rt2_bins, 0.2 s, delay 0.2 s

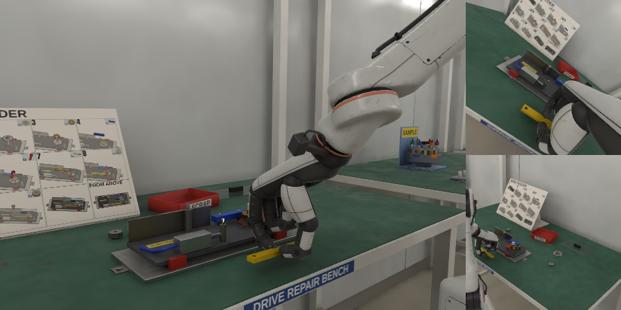R 265 451 17, 0 1 -100, 95 33 0, 2, tips 24 49 154, 26 80 157, 9 64 89, -14 61 79, -31 59 72. Camera -282 726 259, 94 -33 -12, -33 -94 0

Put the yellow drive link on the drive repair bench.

0 128 129 121 128 128 128 255 128 128 128 128 128 128 128 128 128 128 128 128 128 128 128
